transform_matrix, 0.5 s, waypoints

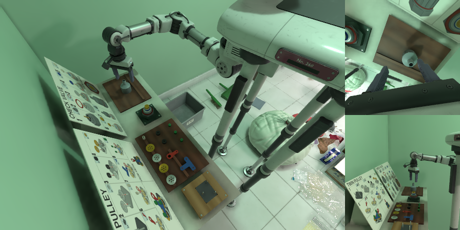R 634 329 120, -1 0 -100, 90 44 -1, 73. Base. Camera -26 678 744, 41 -44 -80, -74 -68 -1
matrix: -0.444 0.896 -0.013 0.634 0.896 0.444 0.003 0.329 0.009 -0.010 -1.000 0.120; gripper: 0.073
base: 0.000 0.000 0.000

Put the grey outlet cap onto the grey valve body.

matrix: -0.698 0.717 -0.009 0.659 0.717 0.698 0.005 0.325 0.009 -0.003 -1.000 0.105
base: -0.001 0.000 0.000
